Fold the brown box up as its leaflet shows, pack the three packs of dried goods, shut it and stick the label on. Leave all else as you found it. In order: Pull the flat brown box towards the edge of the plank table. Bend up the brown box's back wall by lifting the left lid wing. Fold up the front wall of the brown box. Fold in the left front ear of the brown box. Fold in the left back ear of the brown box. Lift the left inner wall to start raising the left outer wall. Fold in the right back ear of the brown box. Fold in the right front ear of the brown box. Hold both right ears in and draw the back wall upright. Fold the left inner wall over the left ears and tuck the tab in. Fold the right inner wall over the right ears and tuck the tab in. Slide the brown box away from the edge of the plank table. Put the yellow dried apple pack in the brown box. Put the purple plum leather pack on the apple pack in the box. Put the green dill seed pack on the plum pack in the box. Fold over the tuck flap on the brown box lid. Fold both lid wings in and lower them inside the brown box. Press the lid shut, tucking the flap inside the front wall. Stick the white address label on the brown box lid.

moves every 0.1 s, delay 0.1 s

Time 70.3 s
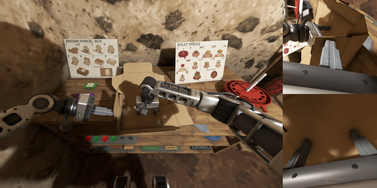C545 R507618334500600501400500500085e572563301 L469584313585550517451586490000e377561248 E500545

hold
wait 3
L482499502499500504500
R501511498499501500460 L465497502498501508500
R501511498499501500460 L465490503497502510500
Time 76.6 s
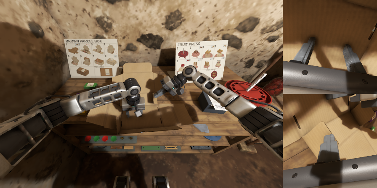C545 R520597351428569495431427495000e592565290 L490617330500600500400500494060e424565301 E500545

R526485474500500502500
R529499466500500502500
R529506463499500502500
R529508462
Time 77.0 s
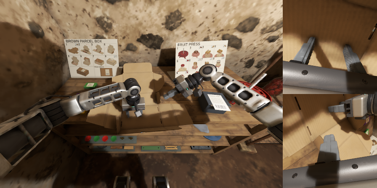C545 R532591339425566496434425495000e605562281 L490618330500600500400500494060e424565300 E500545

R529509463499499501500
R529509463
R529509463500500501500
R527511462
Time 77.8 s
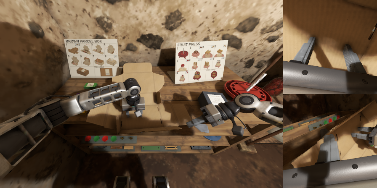C545 R552602305426567495433426495000e626547248 L490618330500600500400500494060e424565301 E500545

R473523487500500497500
R474507505e493519513
R487491526
R493485538
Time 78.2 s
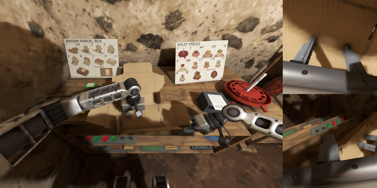C545 R543609302428569495431428495000e625551249 L490617330500600500400500494060e424565301 E500545

R488488540
R478493536
R469497528
R463502514
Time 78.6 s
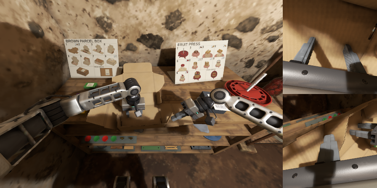C545 R536604318428569495431428495000e618560261 L490617330500600500400500494060e424565300 E500545

R460506500
R463511486
R470515476
R481513479
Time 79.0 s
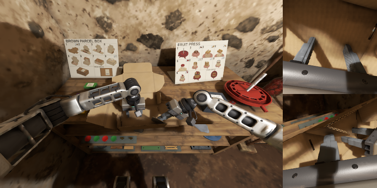C545 R520607316428569495431428495000e610568268 L490617330500600500400500494060e424565300 E500545

R493507490
hold
hold
hold
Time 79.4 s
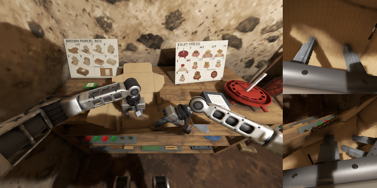C545 R516610312428569495431428495000e610570266 L490617330500600500400500494060e424565300 E500545

hold
hold
R501502502
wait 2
R501499502
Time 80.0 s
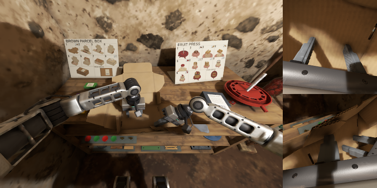C545 R517610312428569495431428495000e610570266 L490617330500600500400500494060e424565300 E500545

R507489508
R513477514
R515470514
R513468511500500501500
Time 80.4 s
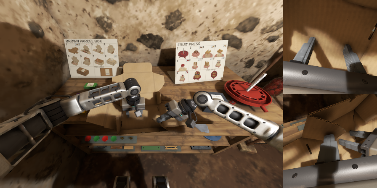C545 R520603316428569495431428495000e611568267 L490617330500600500400500494060e424565300 E500545

R511467508500500503500
R510468506500499503540
R506479507502493499540
R502493509505487496540
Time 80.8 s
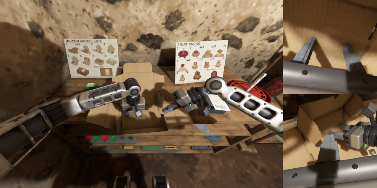C545 R525589318427568494433426493000e614562268 L490617330500600500400500494060e424565301 E500545

R500499510506484495540
R501500509506484495540
R501499509506485495540
R501499510506485494540
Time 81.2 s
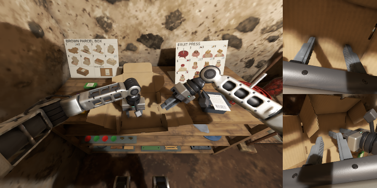C545 R526588322434574484432433471039e609562277 L490617330500600500400500494060e424565300 E500545

R501499510506484494540
R501499510506484495540
R502499510506484495530
R502499511506485494500
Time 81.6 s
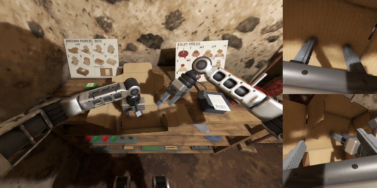C545 R526587326446581477437443448110e603560285 L490617330500600500400500494060e424565300 E500545

R502498511506485494500
R502499510506484495500
R502499510506484495500
R502499511506485494500
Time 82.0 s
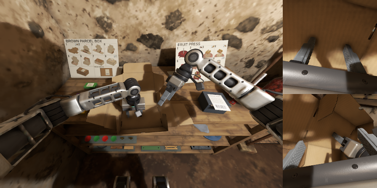C545 R527586330459587473447453429110e597557292 L490617330500600500400500494060e424565300 E500545

R502498511506485494500
R502499511506484495500e489487512
R501499512506484495500e491482512
R502498512506485495500e492481511
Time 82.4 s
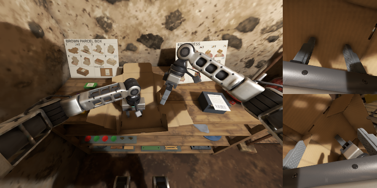C545 R528585335473593473463465414110e591553298 L490618330500600500400500494060e424565300 E500545

R502498512506485495500e491485510
R502499512506485494500e491485509
R501500512506484494500e491484508
R501500514506484495500e491486507
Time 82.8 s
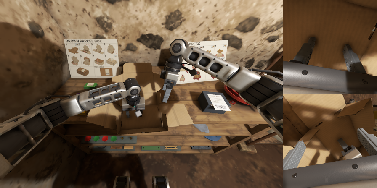C545 R529584340487597478482476405110e587545303 L490617330500600500400500494060e424565300 E500545

R501503515506484495500
R500509516505485495500
R496522519502490496500
R493533518499494498500
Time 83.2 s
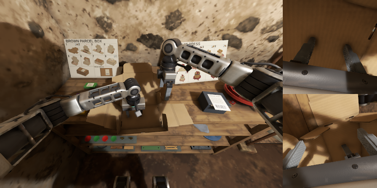C545 R529587346499599484504484401110e582541306 L490617330500600500400500494060e424565301 E500545

R496524501
R500509482
R503501474
R502501474500500500500
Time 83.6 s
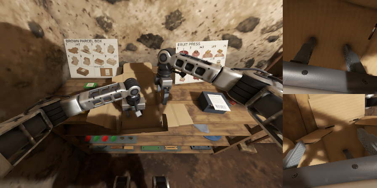C545 R527594344501599483507483402110e579545306 L490617330500600500400500494060e424565301 E500545

R502504473
R502506472
R503507474
R502509479498500500500
